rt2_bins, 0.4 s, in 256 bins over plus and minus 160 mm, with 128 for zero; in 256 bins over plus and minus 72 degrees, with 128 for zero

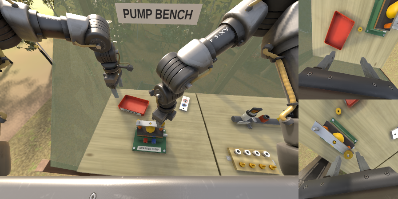R 357 -64 210, 0 -1 -100, 77 -64 0, 46. L 528 171 256, 0 0 -100, -100 9 0, 78. Base. Head 0 50. Camera 127 0 649, 64 0 -77, 0 -100 0

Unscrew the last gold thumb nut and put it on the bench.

0 128 128 117 128 128 128 149 128 128 128 128 128 128 74 128 128 128 128 128
